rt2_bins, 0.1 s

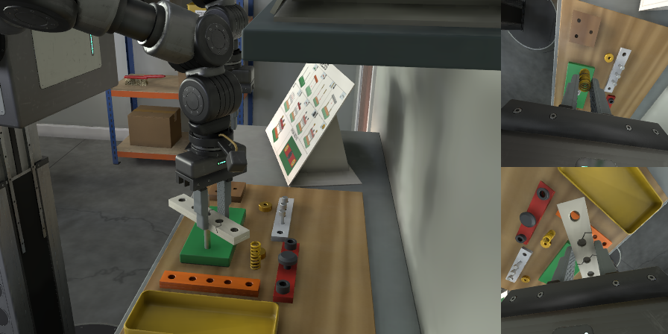R 559 -235 156, -1 0 -100, -47 -88 0, 34. L 471 53 218, 0 0 -100, 98 18 0, 19. Base. Camera 873 -951 588, -30 87 -40, 94 33 1

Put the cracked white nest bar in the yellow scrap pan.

0 135 112 115 128 129 154 200 128 128 128 128 128 128 220 128 128 128
